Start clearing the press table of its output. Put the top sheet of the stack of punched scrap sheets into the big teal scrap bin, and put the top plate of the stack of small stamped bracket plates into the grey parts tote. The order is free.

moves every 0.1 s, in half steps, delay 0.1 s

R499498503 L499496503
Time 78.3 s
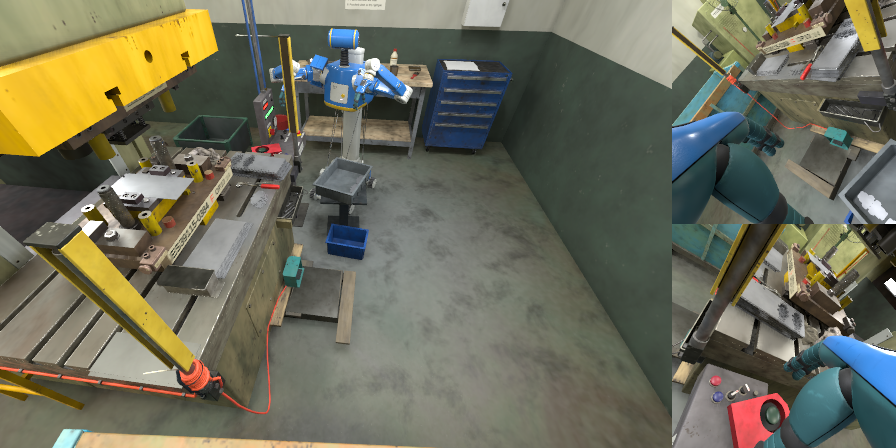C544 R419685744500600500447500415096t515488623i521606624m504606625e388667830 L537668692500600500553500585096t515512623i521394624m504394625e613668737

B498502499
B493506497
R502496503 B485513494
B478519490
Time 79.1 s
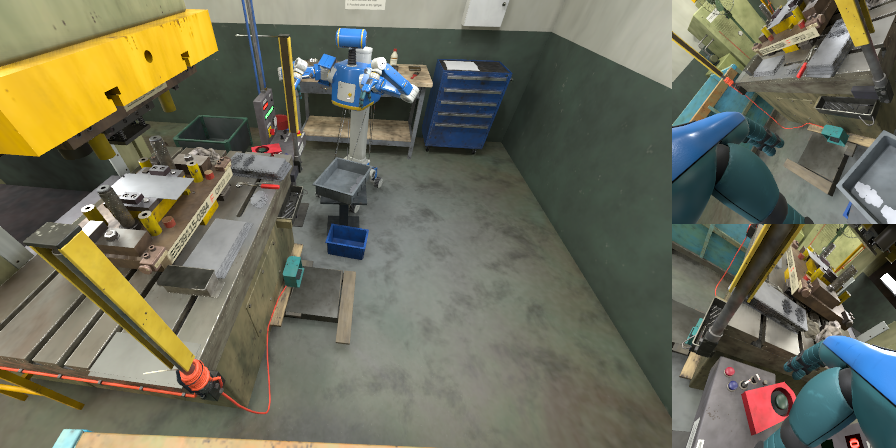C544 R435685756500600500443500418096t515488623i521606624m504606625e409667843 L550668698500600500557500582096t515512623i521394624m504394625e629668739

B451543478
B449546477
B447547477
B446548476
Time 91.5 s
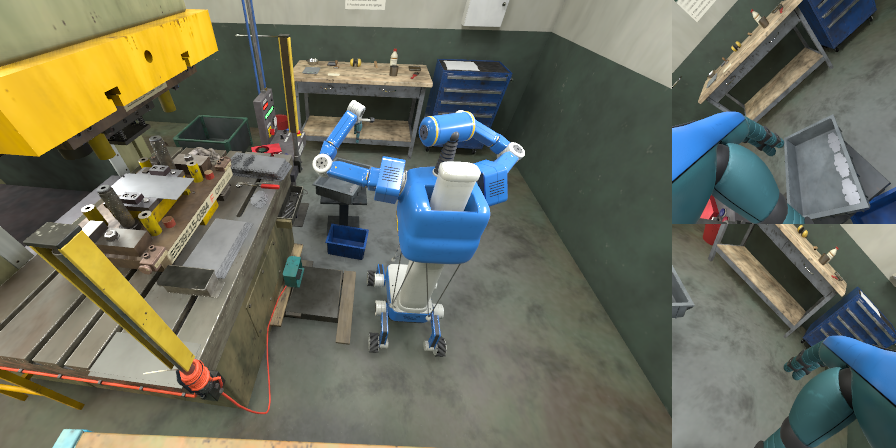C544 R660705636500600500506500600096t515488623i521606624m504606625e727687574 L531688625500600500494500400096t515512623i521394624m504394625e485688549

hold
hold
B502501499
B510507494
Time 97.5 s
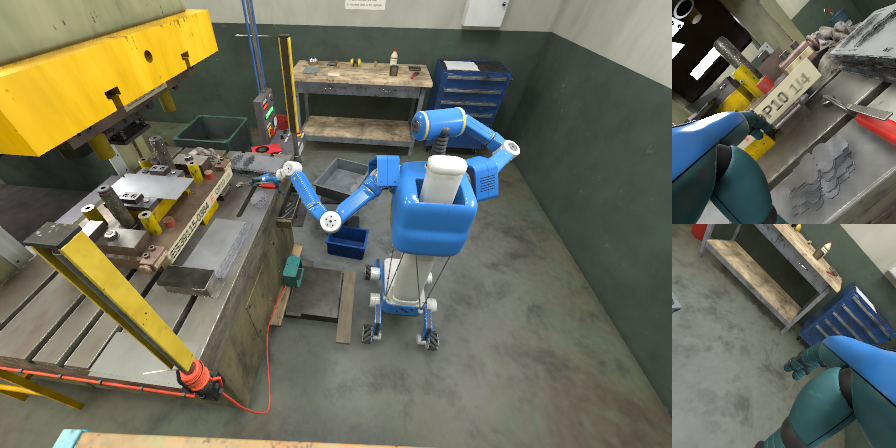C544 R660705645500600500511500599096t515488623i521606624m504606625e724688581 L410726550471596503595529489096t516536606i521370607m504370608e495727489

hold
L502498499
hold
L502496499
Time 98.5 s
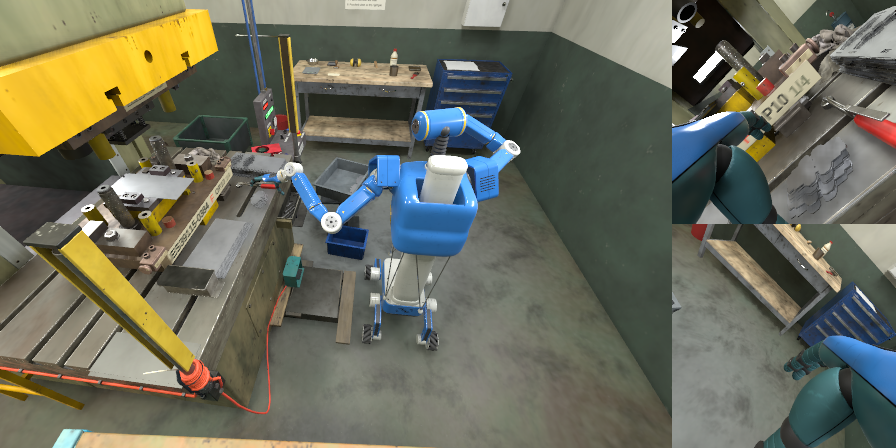C544 R660705645500600500511500599096t515488623i521606624m504606625e724688581 L409730551466594504593534489096t516536606i521370607m504370608e496728489

L491588536504508533500
L490588534505506532500
L491584531505506532500
L495562522504506521500
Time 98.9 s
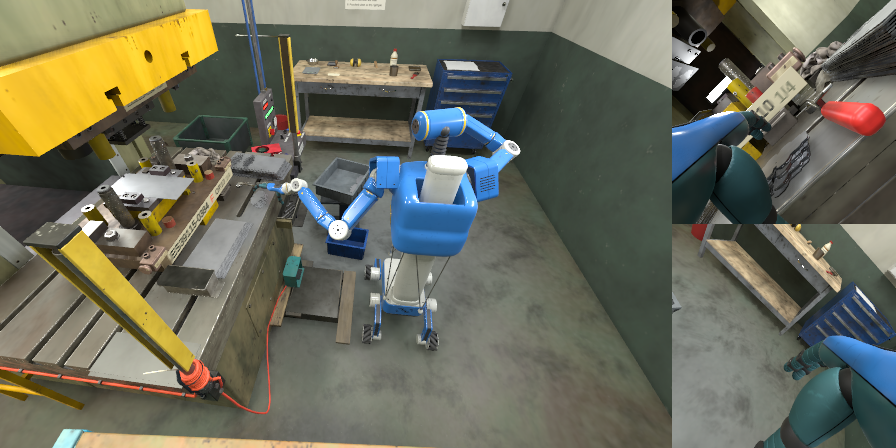C544 R660705645500600500511500599096t515488623i521606624m504606625e724688581 L406749559445583510582555486096t516536606i521370607m504370608e508747494

L501536509
L502520499e508506502
L502516496e506504499
L501510495e505502497
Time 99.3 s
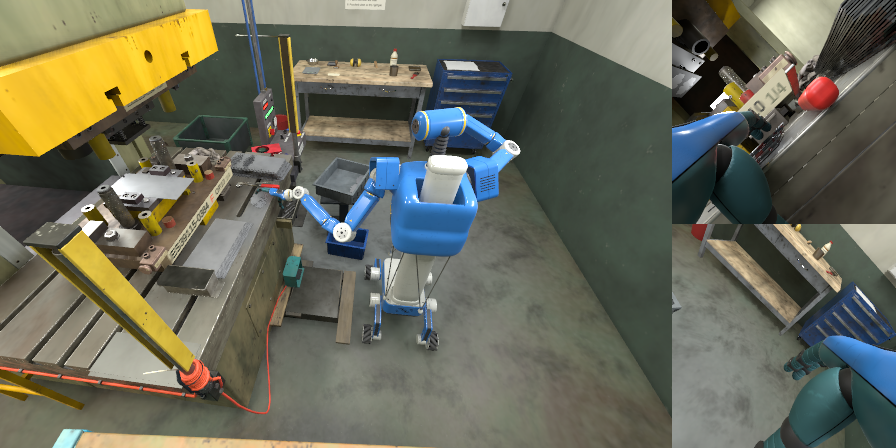C544 R660705645500600500511500599096t515488623i521606624m504606625e724688581 L406755561442581511579559485096t516536606i521370607m504370608e511750495

L505502492e505502497
L507498489e507500493
L508498486500498500500m500501501e508500490
L507498481
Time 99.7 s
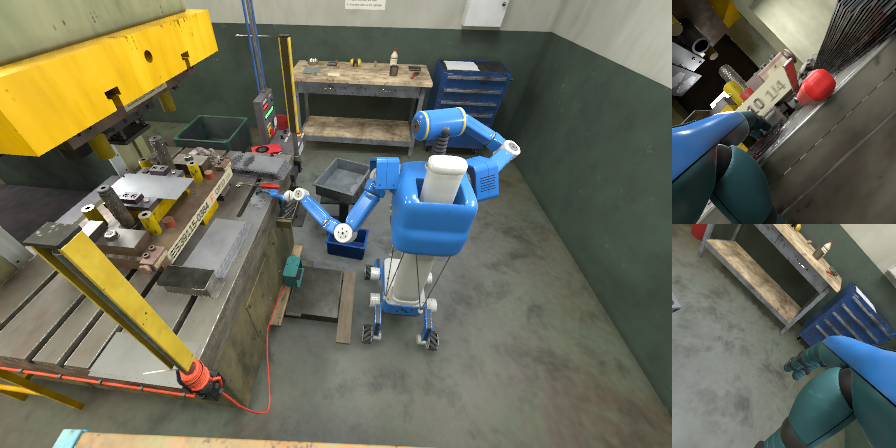C544 R660705645500600500511500599096t515488623i521606624m504606625e724688581 L407756559442581511579559485096t516536606i521370607m504369607e513750494

L509498480
L512498477502498499500i500501501
L513498476m500502501
L512498474500498500500
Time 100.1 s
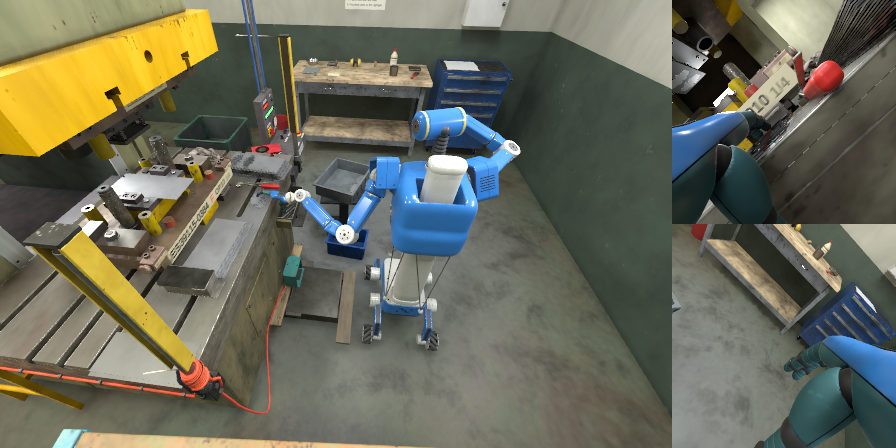C544 R660705645500600500511500599096t515488623i521606624m504606625e724688581 L408756555442581510580559486096t516536606i521369607m504369608e516750491

L511498472500498500500i500502501
L512498474
L512498474500498500500m500502502
L512498474
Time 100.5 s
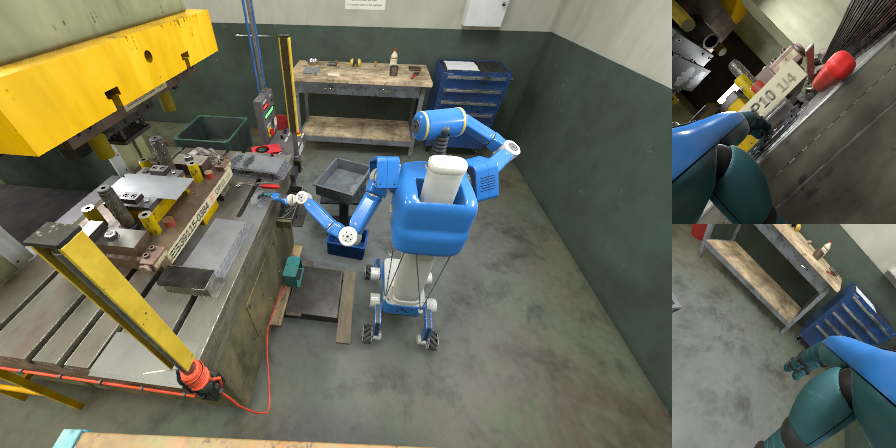C544 R660705645500600500511500599096t515488623i521606624m504606625e724688581 L411755551441580510579559487096t516536606i521370607m504369608e519750488

L512498474500496500500
L513500476m499503501
L513502476
L512504474501498497500
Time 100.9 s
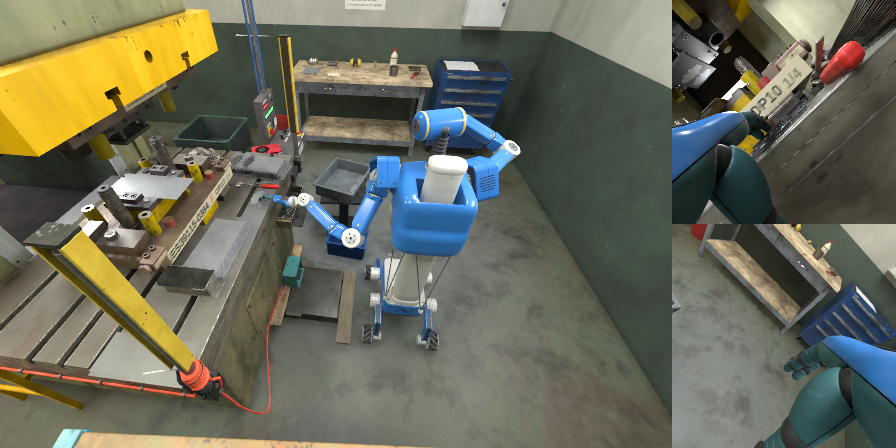C544 R660705645500600500511500599096t515488623i521606624m504606625e724688581 L413756547441580509579560488096t516536606i521370607m504370608e521750486

L511504472i499501501
L511506472m500499500
L512504474500498500500
L513504476m500499499
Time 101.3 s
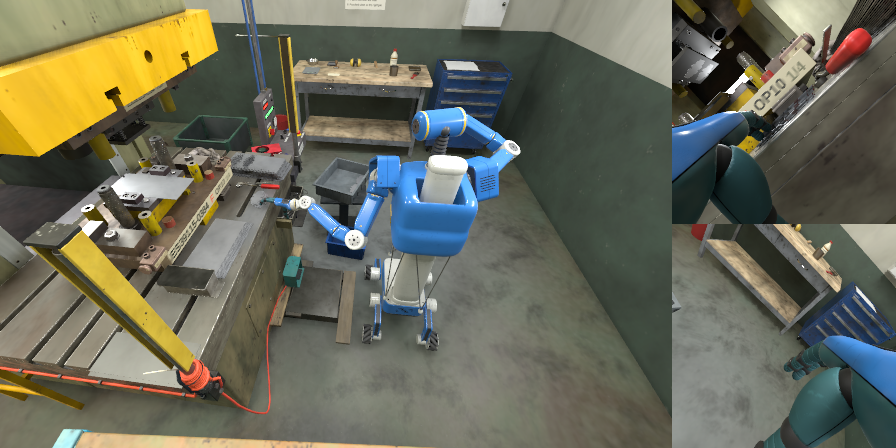C544 R660705645500600500511500599096t515488623i521606624m504606625e724688581 L415757541442581508580559489096t516536606i521371607m504370609e526750482

L513504476500498500500m500499499
L512506474500498500500
L512506474i501500500
L512504474500498500500
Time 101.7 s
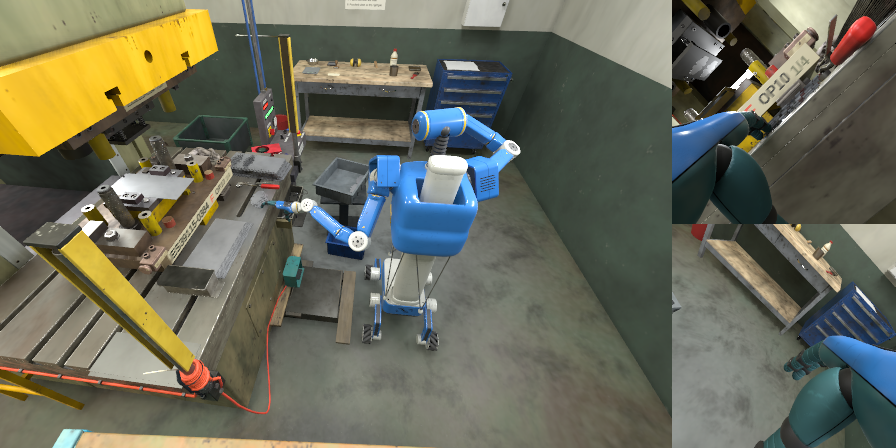C544 R660705645500600500511500599096t515488623i521606624m504606625e724688581 L417758537442581507580559490096t516536606i521371608m504370608e529750481

L512502477
hold
L503498493
L501498497i499500500
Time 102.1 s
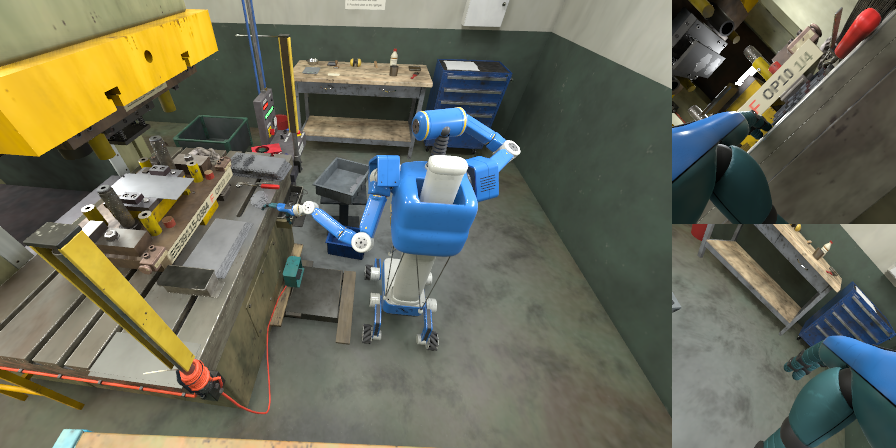C544 R660705645500600500511500599096t515488623i521606624m504606625e724688581 L419759534441581507580559490096t516536606i522370607m504369608e533750479

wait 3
L501480497m501501501
L500462500e483482487
L494454513e471480492
L486462527
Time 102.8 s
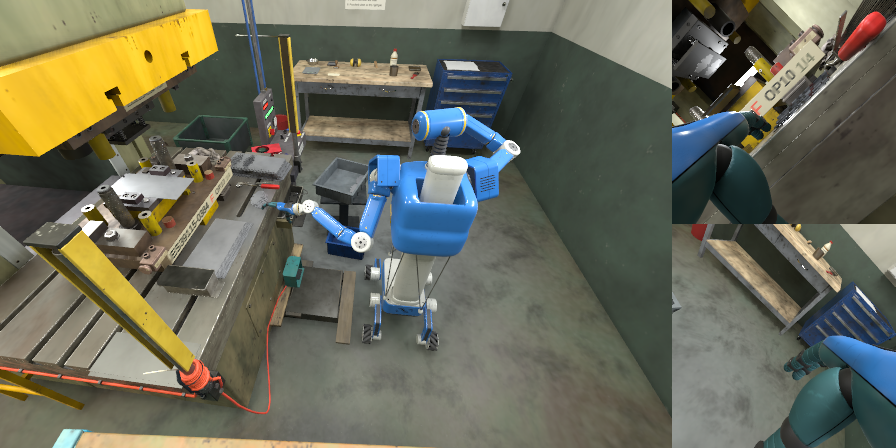C544 R660705645500600500511500599096t515488623i521606624m504606625e724688581 L419756533441581507580559490096t516536606i521370607m504370608e532748477

L475476548500504500500
L467488565500506500500
L464492576500506500500
L464492576500506500500
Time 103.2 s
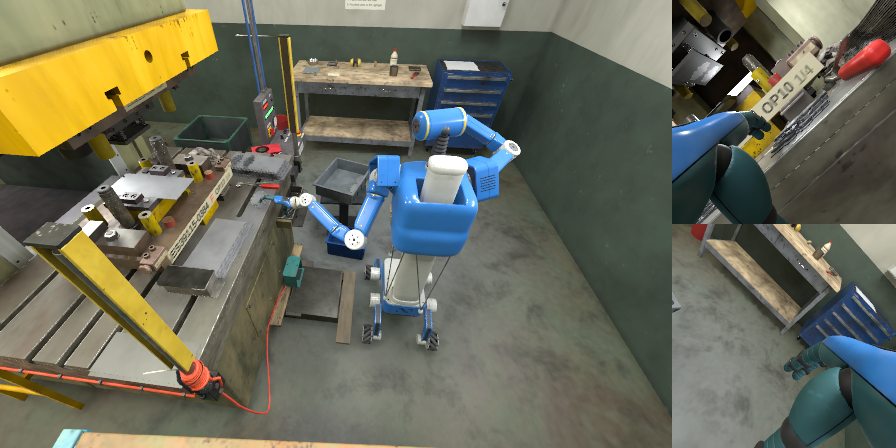C544 R660705645500600500511500599096t515488623i521606624m504606625e724688581 L414751544442581508580559488096t516536606i521370607m505370609e520748483

L465492573500506500500
L467496565501506502500
L478508544e472502531
L490520522e492506517
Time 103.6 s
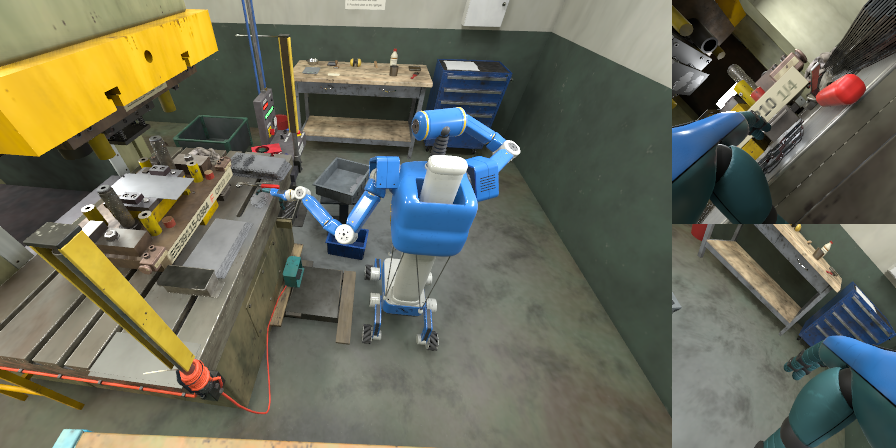C544 R660705645500600500511500599096t515488623i521606624m504606625e724688581 L407751558442581510579559485096t516536606i521370607m505370609e511748492

L499522503e503506505
L502516499e508508505
L502512496e507506503
L502510496e507506503
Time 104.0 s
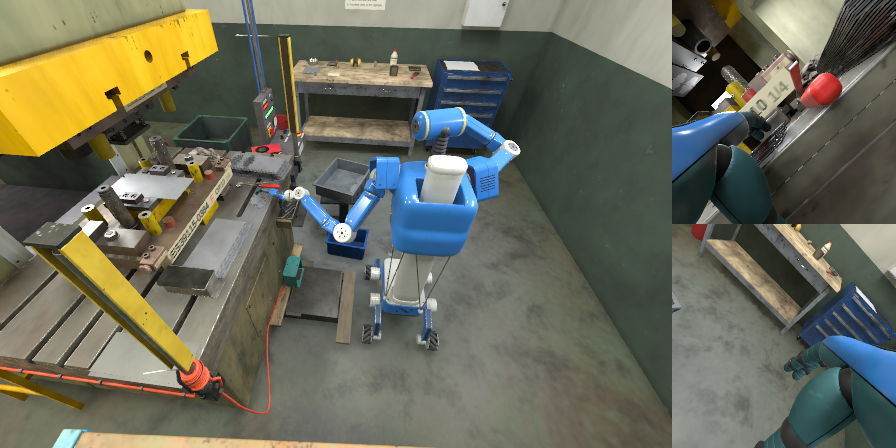C544 R660705645500600500511500599096t515488623i521606624m504606625e724688581 L406754560442581511579559485096t516536606i521370607m505370609e512749493

L504506495m499500500e504504500
L503504493m499501500e505502497
L505502490i501501501e506500494
L505500485e507500493
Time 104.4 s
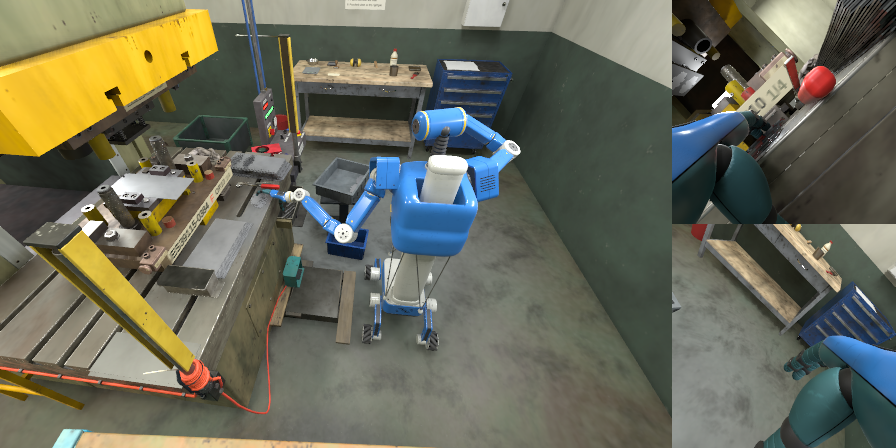C544 R660705645500600500511500599096t515488623i521606624m504606625e724688581 L407756559441580511579560485096t516536606i521369606m504368607e513750493

L507500481i500502501
L507500481501498497500m500503501
L508500483m500503502
L507500484i499503502
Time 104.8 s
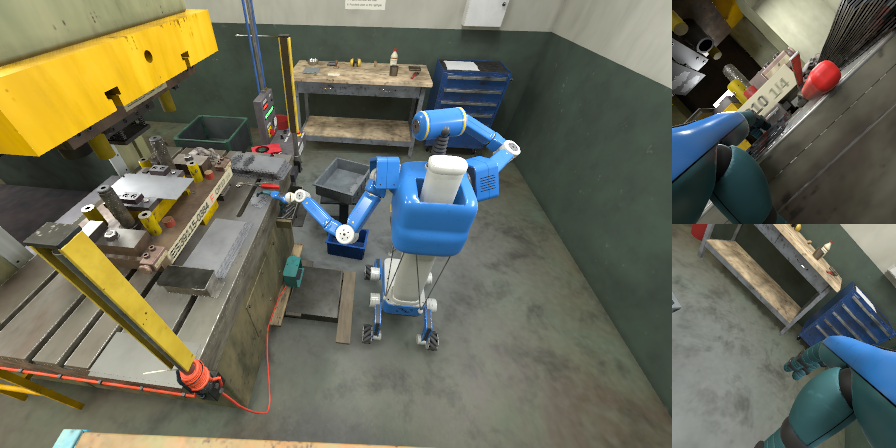C544 R660705645500600500511500599096t515488623i521606624m504606625e724688581 L408756557441580511579560485096t516536606i522369606m504368607e515750491

L506500487m499503502
Lm499504502
hold
hold
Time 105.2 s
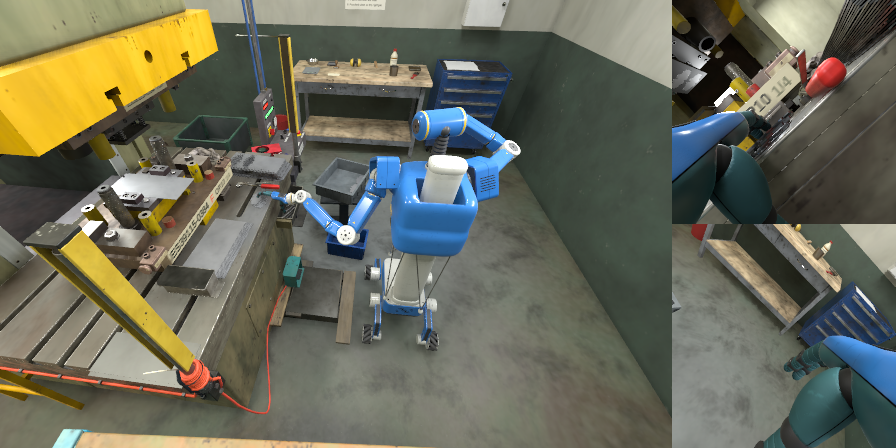C544 R660705645500600500511500599096t515488623i521606624m504606625e724688581 L409756555442580511579559485096t516536606i521370607m504369608e516750490

L501492497
L500482500499498498500
L502478511497498499500m500503502
L504480526494500501500i501500500m500501501
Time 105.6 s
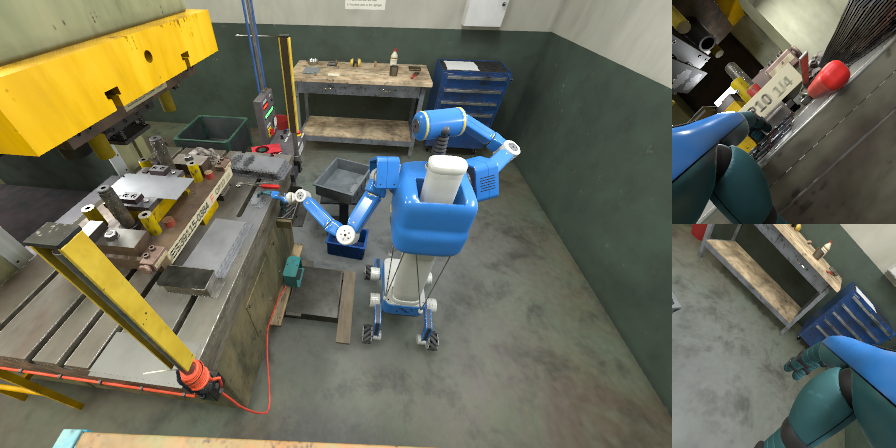C544 R660705645500600500511500599096t515488623i521606624m504606625e724688581 L409754556442581510580559486096t516536606i521372608m504372609e515749490

L507488542492502502500i500499499m500498499
L507496550489502502500
L505502544491502501500i500499499
L505506527
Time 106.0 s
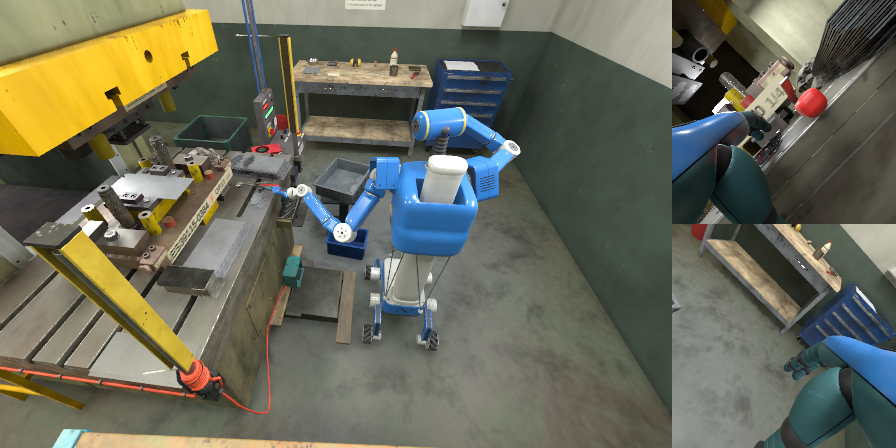C544 R660705645500600500511500599096t515488623i521606624m504606625e724688581 L410753564441581505579559481096t516536606i521371607m504370608e511750496

L503504512498500501500
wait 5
L502496496
hold
hold
hold
